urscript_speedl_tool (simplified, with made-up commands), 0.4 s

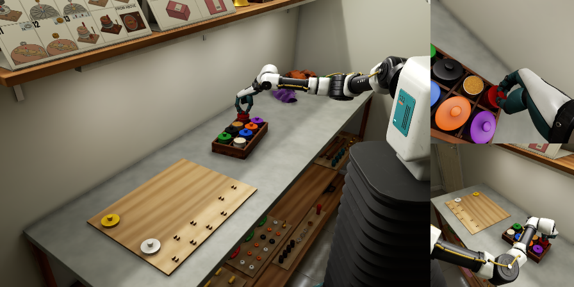R 127 691 1512, -1 100 0, -89 -1 45, 9, tips 16 36 123, 23 61 125, 6 59 124, -10 43 56, -22 41 51. Base. Camera 792, -1 50 87, 100 1 0

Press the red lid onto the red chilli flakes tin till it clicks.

speedl(in_tool([-0.001, 0.001, 0.028, 0.00, 0.00, 0.00]), a=5)
rq_move(255)
set_thumb([0.000, 0.000, 0.000])
set_index([0.000, 0.000, 0.000])
set_middle([0.000, 0.000, 0.000])
set_ring([0.000, 0.000, 0.000])
set_little([0.000, 0.000, 0.000])
set_base([0.000, 0.000, 0.000])
